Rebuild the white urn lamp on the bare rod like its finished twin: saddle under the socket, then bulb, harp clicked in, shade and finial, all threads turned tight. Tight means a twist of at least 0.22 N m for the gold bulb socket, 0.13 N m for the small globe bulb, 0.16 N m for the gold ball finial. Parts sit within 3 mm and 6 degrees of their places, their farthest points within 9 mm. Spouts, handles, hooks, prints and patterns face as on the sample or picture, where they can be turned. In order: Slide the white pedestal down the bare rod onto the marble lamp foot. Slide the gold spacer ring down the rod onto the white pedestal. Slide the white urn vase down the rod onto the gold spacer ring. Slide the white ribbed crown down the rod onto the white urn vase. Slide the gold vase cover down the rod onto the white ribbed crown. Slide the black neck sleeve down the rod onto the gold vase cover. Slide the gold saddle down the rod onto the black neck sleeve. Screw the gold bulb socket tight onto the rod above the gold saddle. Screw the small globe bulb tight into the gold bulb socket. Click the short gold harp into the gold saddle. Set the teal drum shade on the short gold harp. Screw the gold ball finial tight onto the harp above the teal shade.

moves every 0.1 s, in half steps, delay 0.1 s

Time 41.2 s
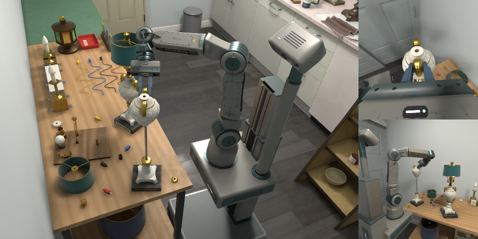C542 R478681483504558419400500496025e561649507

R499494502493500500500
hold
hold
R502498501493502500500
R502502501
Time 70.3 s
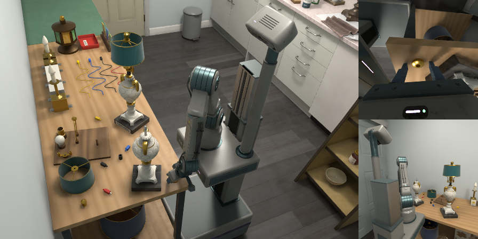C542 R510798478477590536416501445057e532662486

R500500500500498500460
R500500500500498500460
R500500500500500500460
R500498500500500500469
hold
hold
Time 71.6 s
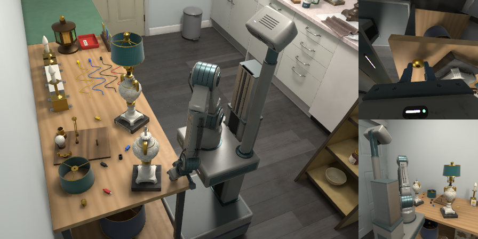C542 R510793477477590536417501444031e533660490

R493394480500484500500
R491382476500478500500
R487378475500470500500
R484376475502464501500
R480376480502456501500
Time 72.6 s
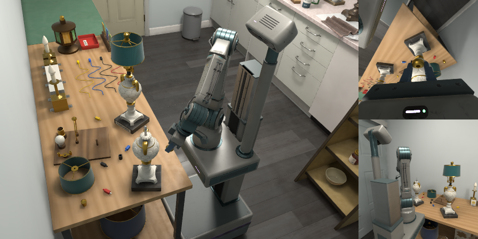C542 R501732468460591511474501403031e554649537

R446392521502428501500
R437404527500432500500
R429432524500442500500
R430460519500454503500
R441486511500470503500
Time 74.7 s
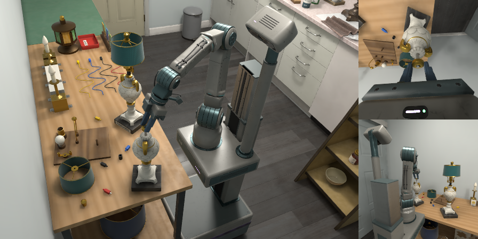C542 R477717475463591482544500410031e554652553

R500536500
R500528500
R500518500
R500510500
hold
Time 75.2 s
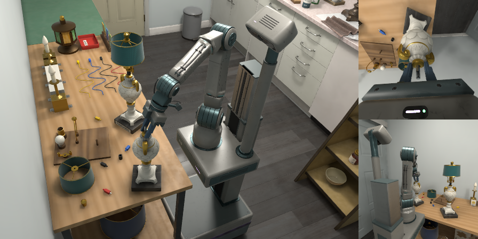C542 R477724475463591482544500410031e554651552

hold
R500502500501500498514
hold
R500500500
hold
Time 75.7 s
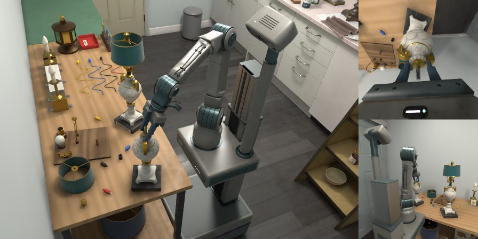C542 R477724475464591482544500410045e554651551

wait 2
R511486506
R523470513
R534456521497508498500
R537452531494516495500
R529462548490524493500
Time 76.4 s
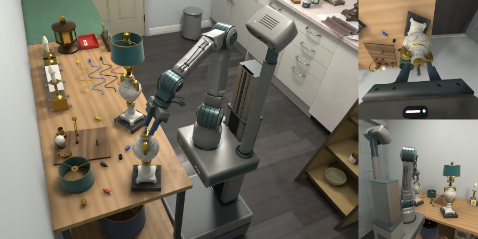C542 R483718478464592483541499409045e558653559

R514480567489532489500
R484508576485544483500
R456530577480556480500
R433550564475568476500
R423560552473576477500
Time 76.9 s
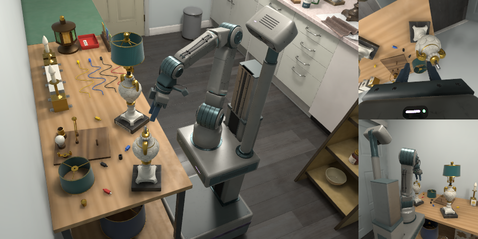C542 R482717494468593482508484402045e563656565

R422570536474580475500
R428574525475580476500
R435578519475580476500
R442582513475582476500
R447586513477582477500
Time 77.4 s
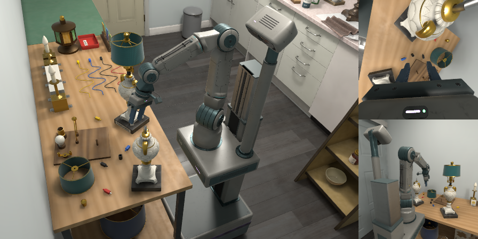C542 R462737504477595479432469433045e551650542

R451588511480582477500
R457592510481582475500
R458598508481582475500
R461606508480582477500
R465612506480580477500
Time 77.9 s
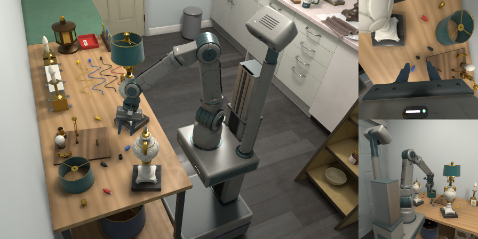C542 R451759506481596477402480497045e533651522

R473610502483570479500e398548429
R478602499487556485500e410548446
R488578496490538490500e433540466
R494552498495522494500
R497526498
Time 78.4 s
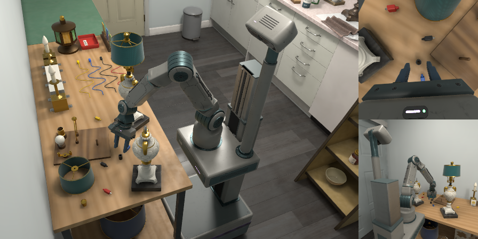C542 R444787507483595475416500554045e507663505

R500508497500502500500
hold
hold
hold
hold
R500514500
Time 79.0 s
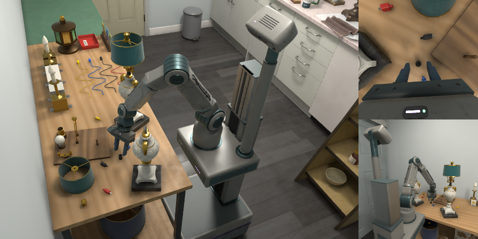C542 R444789506483595475417500556045e506664504

R500528497
R498536496
R498534496
R498528499
R498520499
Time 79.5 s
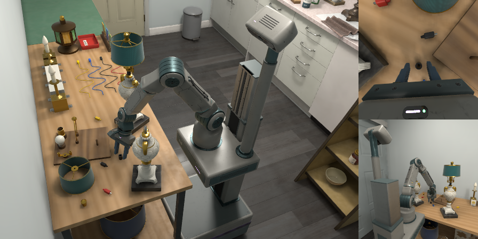C542 R443795506483595475417500556045e501667504

R498510499
hold
hold
R500500500499500502471
hold
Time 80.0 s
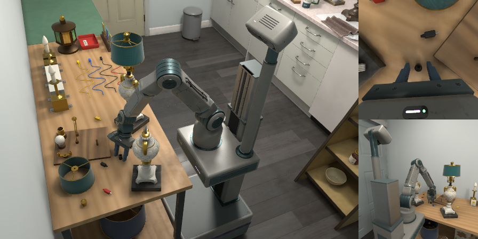C542 R443798506483595475417500556045e499669503

R500500500500500500500
hold
hold
hold
R500482500
R501462498
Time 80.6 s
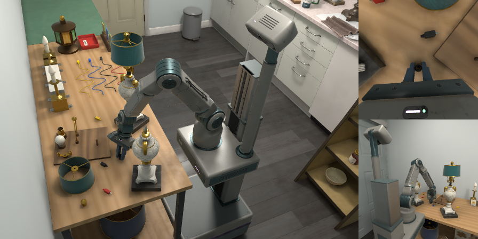C542 R443798506483595475417500556018e499669504

R504440498
R506424495500502500500
R511402489500504500500e584456512
R516384482500504500500e600452521
R521374479500506500500
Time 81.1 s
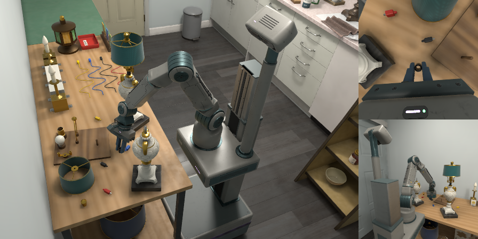C542 R444781504482595475418500557018e513660506

R524374475500508500500
R528376473501510498500
R529376472501510498500
R530378470498510499500
R534380468498512499500
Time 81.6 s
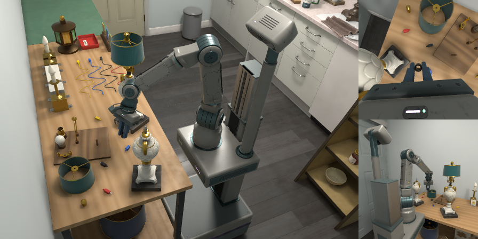C542 R452745497481595476423500563018e541649530

R539384462501514498500
R544386458501514498500
R554392456500512500500
R562402452500512500500
R566428450500510500500
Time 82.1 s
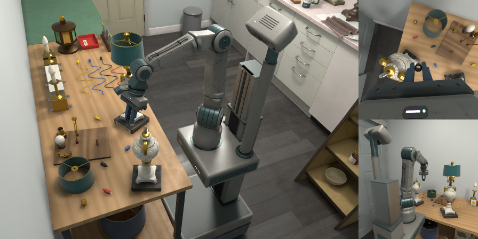C542 R464715486478595479430500571018e550650548

R565456449498508499500
R553484460
R536502472501502498500
R521510483501502498500
R511510489
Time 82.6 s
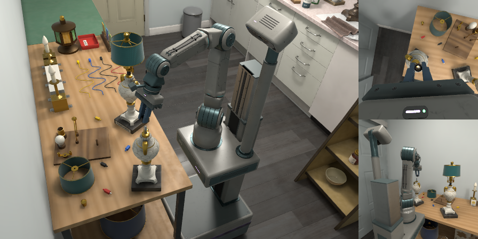C542 R477708476477595481434499575018e552651550

hold
R501502498
hold
hold
R500506500
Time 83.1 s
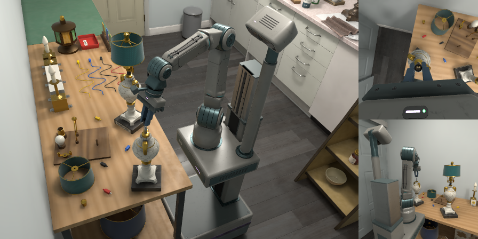C542 R478709475477595480434500575018e552651550

R500514500499500502500
R499516502
R499514502
R500514500
R500516500
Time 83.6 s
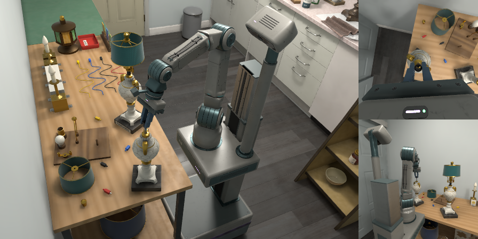C542 R478712475477595480434500575018e553651550

R500520500
R500524500
R500528500
R500526500
R500522500
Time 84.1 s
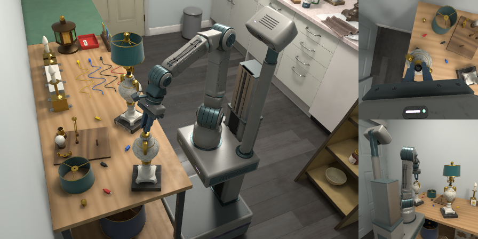C542 R478718475477595480434500575018e552651549

R500516500
hold
hold
hold
R500502500500500500513
hold
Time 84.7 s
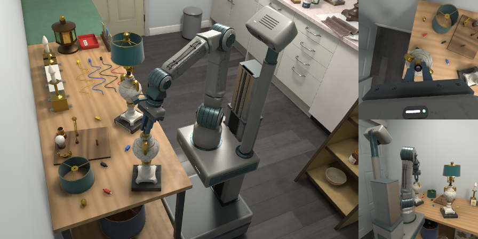C542 R478721475476595480434500575018e552651549

hold
hold
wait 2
R510486507e500504520
R519470517
R526458532499504504500
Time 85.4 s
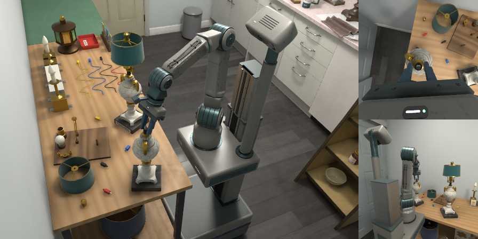C542 R479719476477595480434500575032e552651550

R523456545498510509500
R508468569497518513500
R486486590498526519500
R453506598496536525500
R424518593494542531540
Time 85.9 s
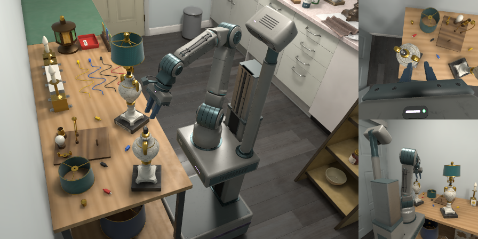C542 R480712493462591483447494585032e562656565

R399528579496548532540e527492468
R385534561496550532540
R377540539494554531518
R377544526492556530500
R377548516492558524500
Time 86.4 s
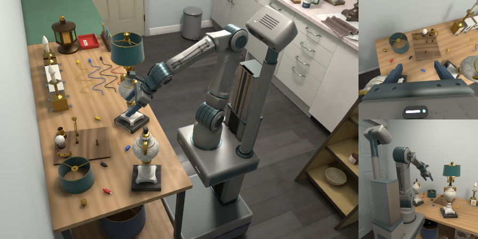C542 R453720510435576502492490599086e566653553

R377554509489560517500
R379560500487560510500
R382564496485560506500
R388566492484560498500
R392572490482558491500
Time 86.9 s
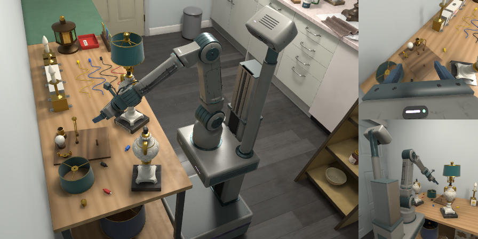C542 R422734512437571531545501589086e535650524

R395578485480556487500
R399580483477554485500
R405584480476550482500
R407588479475546481500
R411592477476542482500
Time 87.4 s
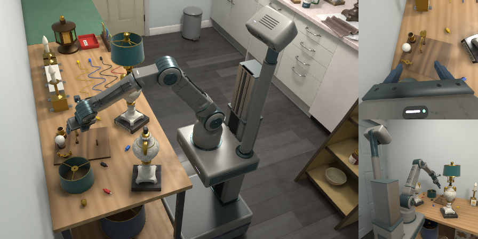C542 R393757507470587540585506552086e490674506

R416594481478540483500
R429596484481534485500
R443592489484528488500
R466572494490518493500
R483552499495510496500
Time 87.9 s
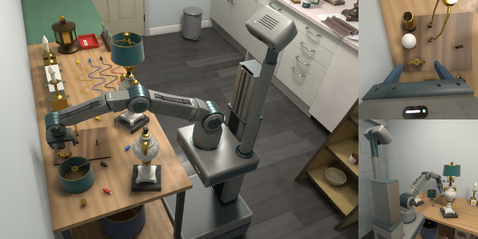C542 R378779504492595532597500526086e468703506

R494524501497504500500
hold
R500498500
hold
hold
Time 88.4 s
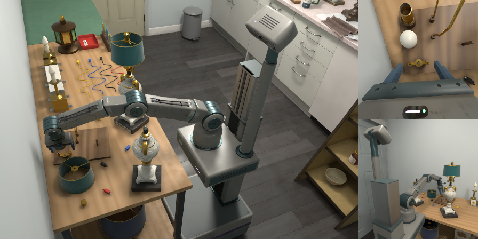C542 R376784504493595530597500523086e464711507

hold
R499512502
R500526503
R499536504
R499532504
R499526504
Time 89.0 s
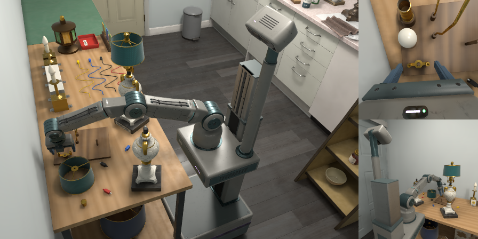C542 R376790504493595530597499523086e463713507

R500518503
hold
R500504500
hold
R500500500500500500476
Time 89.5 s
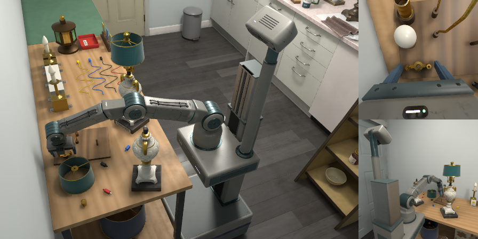C542 R376793505493595530597500523086e463714507

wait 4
R500500500500500500496
hold
hold
R500482500
R503462500
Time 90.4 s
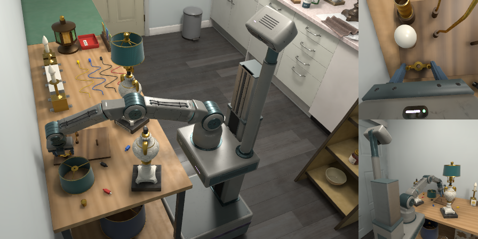C542 R376793505493595530597500523065e463714507

R516438495500498500500
R533424490500496500500
R555408481500494500500
R574402476500490500500
R586402473500486500500
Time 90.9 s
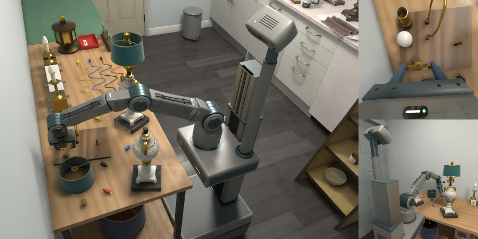C542 R385774502492595530596500527065e474692506

R589404473500482500500
R590408471501478498500
R593410471501472498500e590414521
R596412467500466497500
R596414470500462497500
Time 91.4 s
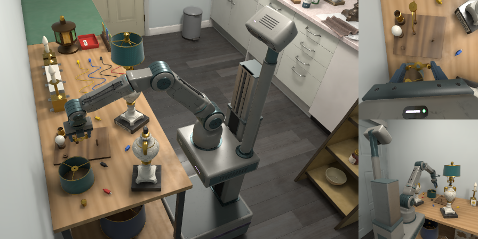C542 R408750494485595528589500546065e498667509

R596416470500456500500
R597416469500452500500
R600418468501448498500
R602422469501444498500
R604424469500442500500
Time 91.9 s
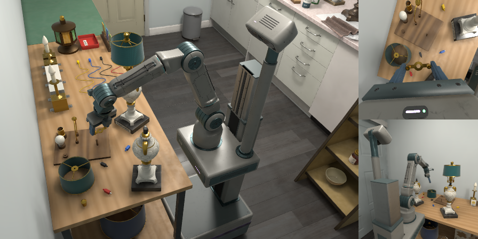C542 R434728486475595519561500579065e526653519

R608426472498442499500
R611432474500442497500
R611438474501444498500
R607452476501454498500
R596468480500464500500
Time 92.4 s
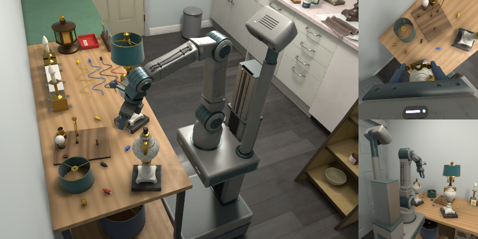C542 R463711479469595504514500599065e552649531

R571486486500474497500
R547498491500484497500
R526506492500492500500
R514506495500494500500
R507502498
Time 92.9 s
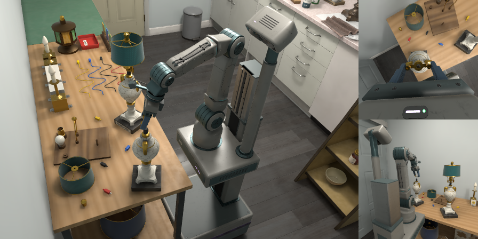C542 R477708476469595499497500600065e560650535

hold
hold
hold
R500508500
R499514502
R500516503
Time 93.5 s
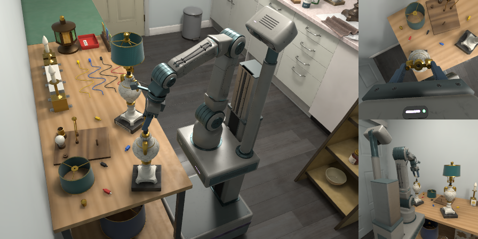C542 R478710475470595498495500600065e560650536

R500514500
R500514500
R500514500
R500514500
R500512500
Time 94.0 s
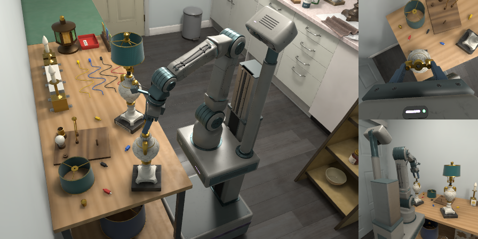C542 R478714476470595498496500600065e560650536

R500508500
hold
hold
R500502500500500500513
hold
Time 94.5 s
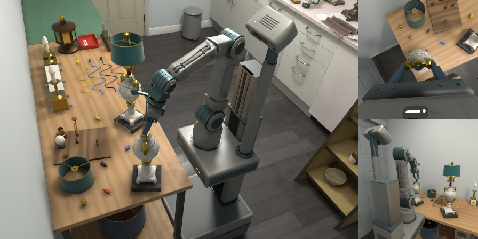C542 R478715476470595498495500600065e560650535

hold
hold
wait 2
R512486501
R522470501
R524458505
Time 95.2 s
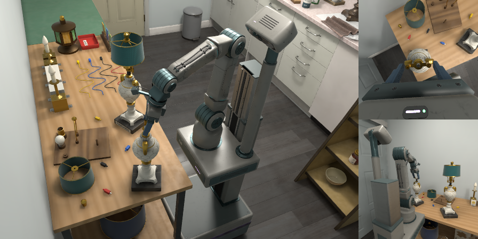C542 R479713476470595498495500600078e561650536

R511458511
R480468523500502500500
R447480533501504498500
R414502540501506498500
R394522542501508498477
